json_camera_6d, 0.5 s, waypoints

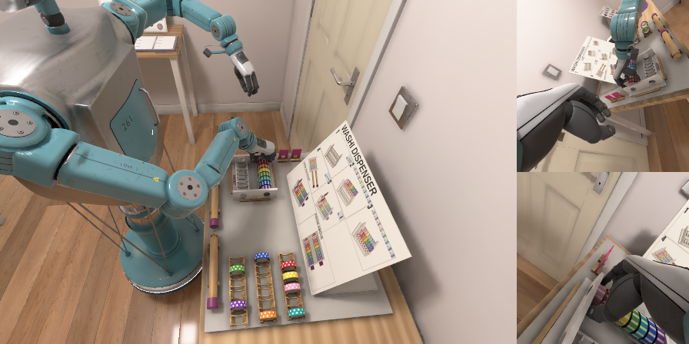R 16 -46 952, -5 50 86, 100 -5 8, 31, tips 15 15 124, 15 78 125, 6 44 71. L -38 -307 950, 14 61 78, -64 -55 54, 16, tips 16 -31 124, 24 -62 125, 6 -62 125. Base. Camera 760, 4 -63 -78
{"right": {"position": [0.016, -0.046, 0.952], "rotation": [-0.083, -0.863, 0.498, 0.995, -0.047, 0.085], "gripper": 0.031, "thumb": [0.015, 0.015, 0.124], "index": [0.015, 0.078, 0.125], "middle": [0.006, 0.044, 0.071]}, "left": {"position": [-0.038, -0.307, 0.950], "rotation": [-0.753, 0.576, -0.317, -0.643, -0.546, 0.536], "gripper": 0.016, "thumb": [0.016, -0.031, 0.124], "index": [0.024, -0.062, 0.125], "middle": [0.006, -0.062, 0.125]}, "base": [0.000, 0.000, 0.000]}

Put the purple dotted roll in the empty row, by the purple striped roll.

{"right": {"position": [0.010, -0.010, 0.872], "rotation": [-0.084, -0.846, 0.527, 0.995, -0.046, 0.084], "gripper": 0.032, "thumb": [0.015, 0.015, 0.124], "index": [0.015, 0.078, 0.125], "middle": [0.006, 0.044, 0.074]}, "left": {"position": [-0.038, -0.307, 0.950], "rotation": [-0.753, 0.576, -0.317, -0.643, -0.546, 0.536], "gripper": 0.016, "thumb": [0.015, -0.031, 0.124], "index": [0.024, -0.063, 0.125], "middle": [0.006, -0.062, 0.126]}, "base": [0.000, 0.000, 0.000]}
